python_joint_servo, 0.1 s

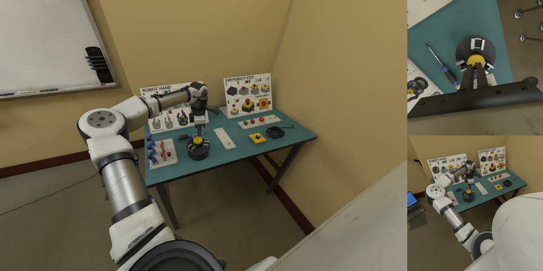R joints -16 109 97 86 -110 -86 -140, 746 -252 1000, -1 1 -100, -95 30 1, 9. Torso joints 651. Base. Head -26 41. Camera 246 -37 1451, 68 -33 -65, -44 -90 0
arm.servo_j([-0.287, 1.901, 1.692, 1.495, -1.916, -1.497, -2.436])
arm.gripper.move(0.009)
torso.move(0.651)
base.move(0.000, 0.000, 0.000)
head.move(-0.451, 0.711)

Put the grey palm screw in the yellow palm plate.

arm.servo_j([-0.303, 1.898, 1.704, 1.511, -1.916, -1.478, -2.589])
arm.gripper.move(0.000)
head.move(-0.448, 0.712)
